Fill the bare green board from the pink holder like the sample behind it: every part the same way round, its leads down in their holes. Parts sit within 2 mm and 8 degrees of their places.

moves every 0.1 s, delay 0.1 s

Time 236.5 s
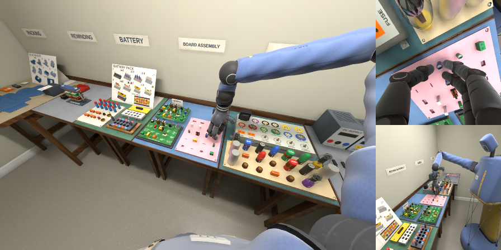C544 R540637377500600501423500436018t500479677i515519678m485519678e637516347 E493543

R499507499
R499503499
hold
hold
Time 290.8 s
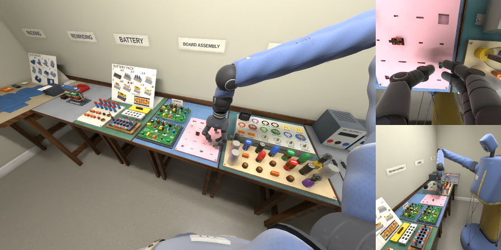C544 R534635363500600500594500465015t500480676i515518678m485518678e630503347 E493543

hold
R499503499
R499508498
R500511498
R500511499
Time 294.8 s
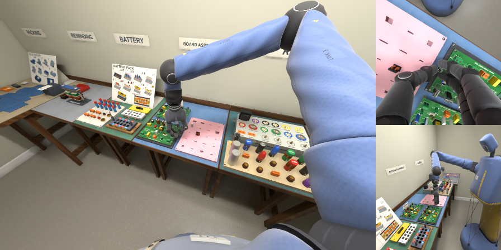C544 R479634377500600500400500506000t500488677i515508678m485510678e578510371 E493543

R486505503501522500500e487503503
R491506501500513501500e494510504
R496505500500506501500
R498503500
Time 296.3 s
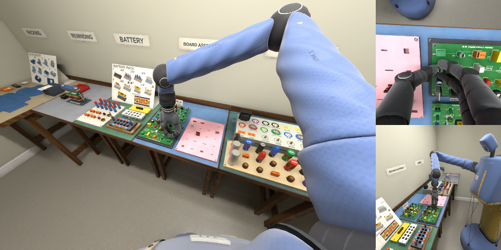C544 R474638379499600501407499538000t500488677i515508678m485510678e574513373 E493543

R499504499
R499502499
hold
R499500499500501500500
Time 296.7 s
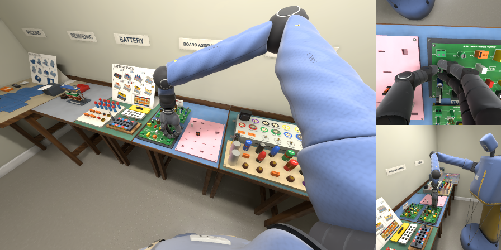C544 R474640379499600501407499538000t500488677i515507678m485509678e574514374 E493543

hold
hold
hold
Ri500501500m500499499
Rt500498500i500505500m500503500
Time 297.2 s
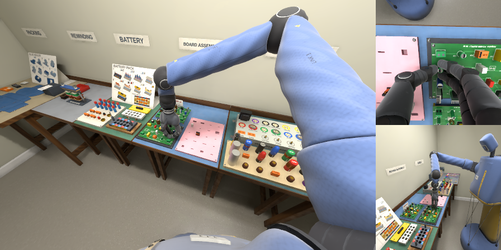C544 R474640379499600501408499539000t500488677i515507678m485509678e574514374 E493543

Rt500494500i500509500m500507500
Rt500493500i500510501m500508500
Ri500509501m500508500
Rt500497500
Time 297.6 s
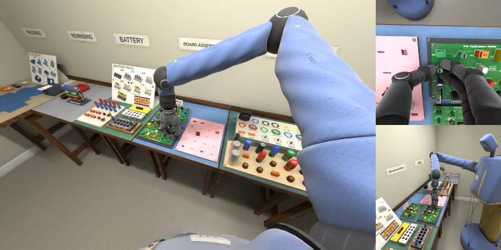C544 R474640379499600501408499539013t500482677i515517678m485517678e574514374 E493543

Ri500502500m500502500
hold
R500493499i500499500m500499500
R499484499
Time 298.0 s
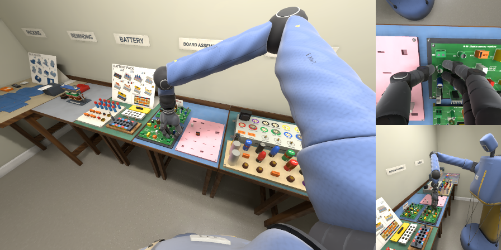C544 R474640379499600501408499539016t500480677i515519678m485519678e574514373 E493543

R502478500
R506476500e509485493
R519481502500499499500e519487492
R535491505e534496492
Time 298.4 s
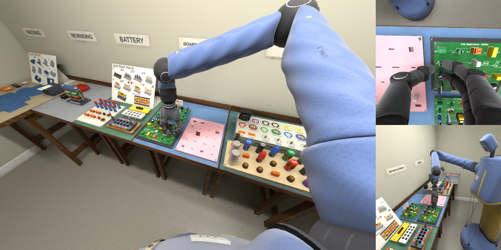C544 R478630380500600502408499538015t500480677i515518678m485518678e579507371 E493543

R549499507500499500500e547503490
R557502508499498500500e552503486
R554503508
R547504507500499499500
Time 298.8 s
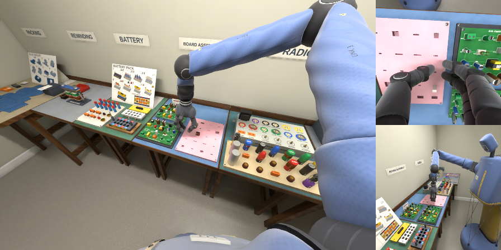C544 R501631383499600501407499536015t500480677i515518678m485518678e601508365 E493543

R537505505
R526504503500499499500e521504492
R514504501
R506502500
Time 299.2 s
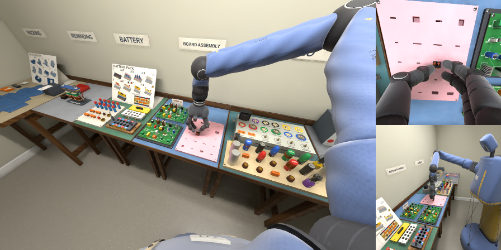C544 R513634385500600501406499535015t500480677i515518678m485518678e611510361 E493543

R501501499
hold
R499499499
hold
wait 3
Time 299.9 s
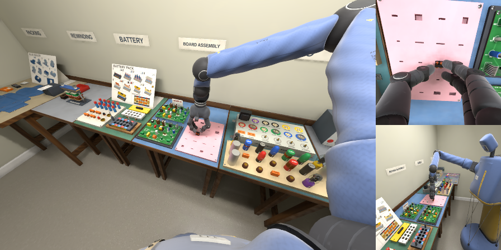C544 R514634385500600501406500535015t500480677i515518678m485518678e612510361 E493543

hold
R500504499t500496500i500504500m500504500
R500509499
R499512499
R499513499
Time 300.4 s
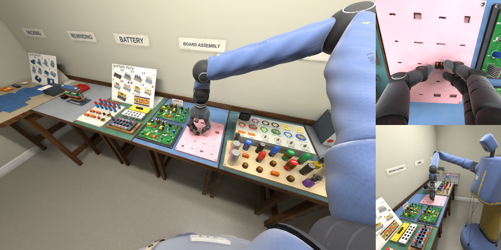C544 R514638385500600501406500535022t500477677i515522678m485522678e611513362 E493543

R499509499
R500504499
hold
R499499499
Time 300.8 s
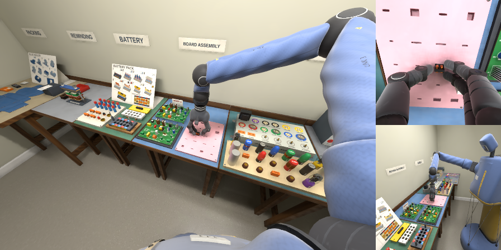C544 R514641385500600501406500535023t500476677i515522678m485522678e611515363 E493543

hold
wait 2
Rt500505500i500494500m500495500
hold
Rt500505500i500494500m500495500
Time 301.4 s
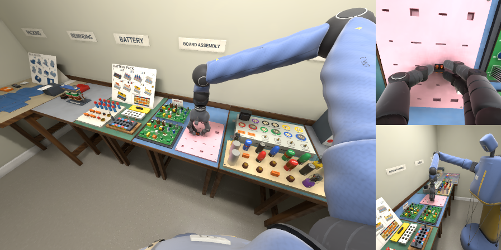C544 R514641385500600501406500535017t500479677i515519679m485519678e611515363 E493543

Rt500501500i500498500m500499500
Rt500504498i500497498m500498499
hold
R499496499t500505498i500496498m500497499
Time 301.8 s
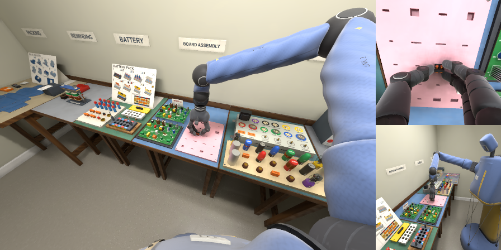C544 R514641385500600501406500535016t500480677i515518678m485519678e611515363 E493543

R498492499t500504499i500496499
R491485500e493491500
R480479501e483486503
R465476503e470488508
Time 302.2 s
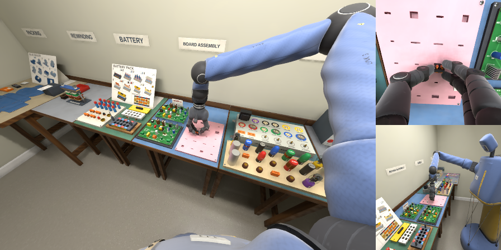C544 R510636386500600501406500535015t500480677i515517678m485518678e607511363 E493543

R451477505e458489512
R444482505e450493514
R441489505e447497514
R440495506e446500513
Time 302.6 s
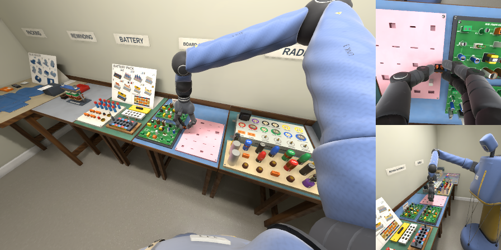C544 R487628389501600500406501535015t500480677i515517678m485518678e586506369 E493543

R441498506e445504512
R440499506e445506510
R441500505e446508508
R442500505e446507505
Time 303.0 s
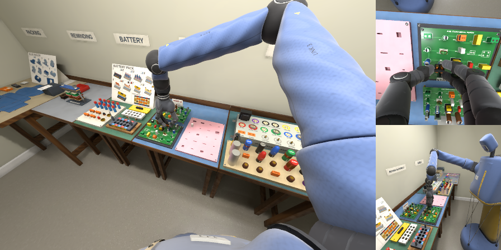C544 R461628392501600500406501535015t500480677i515517678m485518678e561508373 E493543

R442502506e446508503
R446506505e448510501
R453510504
R463513503
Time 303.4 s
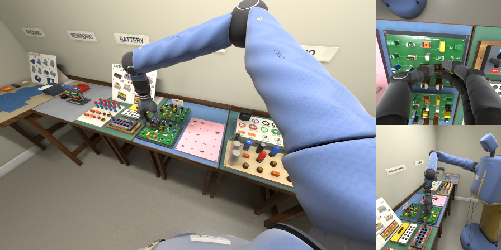C544 R438631395501600500406501535015t500480677i515517678m485518678e539511373 E493543

R475514502
R485512501
R493509500
R498505499
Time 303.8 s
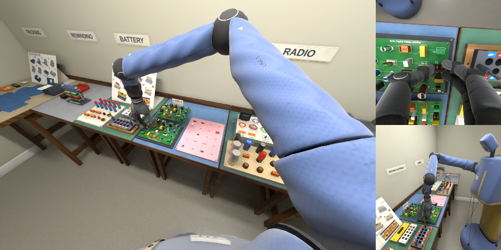C544 R431637396500600500406500535015t500480677i515517678m485518678e531516374 E493543

R500502499
R500500499
hold
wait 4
R500500499500499500500
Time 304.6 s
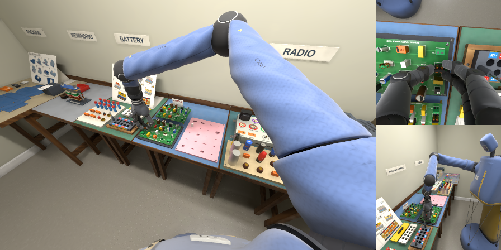C544 R431638396500600500406500535015t500480677i515517678m485518678e531517374 E493543

R500502500
R499504500
R499505499
R499504499
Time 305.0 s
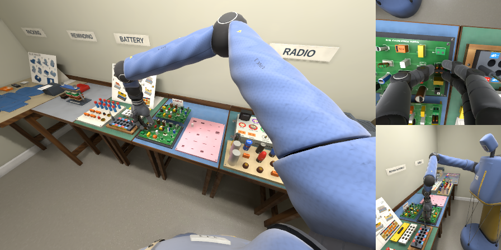C544 R431639396500600500406500534015t500480677i515517678m485518678e531518374 E493543

R500502499
hold
hold
hold
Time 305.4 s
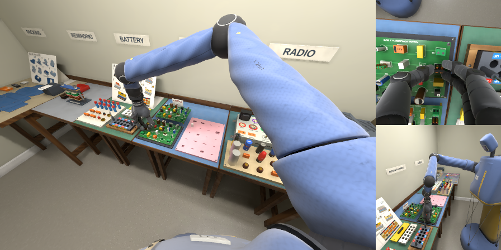C544 R431640396500600500406500534016t500480677i515518678m485518678e531518374 E493543

R499500499
hold
hold
Rt500502500i500499500m500498500
Rt500499500i500500501m500500501
Rt500498500i500502500m500502500
Rt500497500i500503500m500503500
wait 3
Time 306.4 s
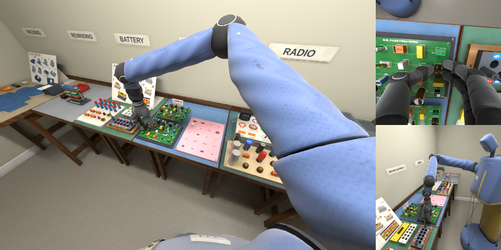C544 R431641396500600500406500534021t500477677i515520679m485521679e531518374 E493543

hold
R500493499i500501500
R500483499500499500500
R507476500500495500500e506482496
R520474501500488499500
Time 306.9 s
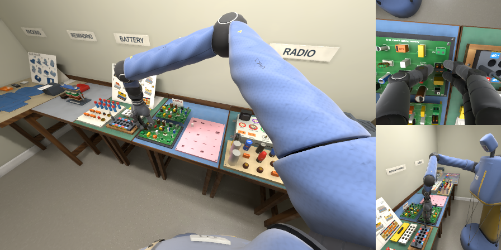C544 R431636396500600500405500532022t500477677i515521679m485521679e533514373 E493543

R535478503500479500500
R549489505500470500500
R559497507500465500500e548483497
R561499507499464499500e548483495
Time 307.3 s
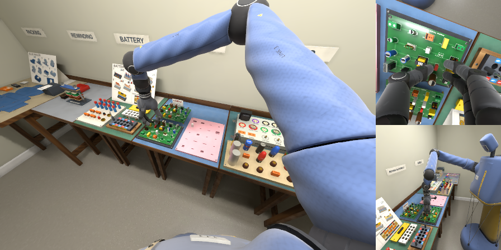C544 R449629398500600501400500496022t500477677i515521679m485521679e551504372 E493543

R560499506499463499500e547485493
R559499506499463500500e546486491
R560500506500463499500e546487490
R560502506500464499500e543489489
